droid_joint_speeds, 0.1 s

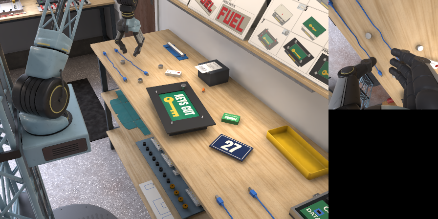R joints -48 38 4 91 -2 51 79, 519 563 113, -1 1 -100, 89 -46 -1, 36, tips 0 -31 176, 30 29 178, 0 29 178, -30 29 178. Torso joints 487. Camera 99 -1019 869, 29 77 -57, 93 -37 -2

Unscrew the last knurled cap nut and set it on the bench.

[0.16, -0.18, -0.28, 0.33, 0.26, -0.16, 0.66, 0.76, 0.000, 0.000, 0.000, 0.000, 0.000, 0.000, 0.000, 0.000, 0.000, 0.000, 0.000, 0.000, 0.001]
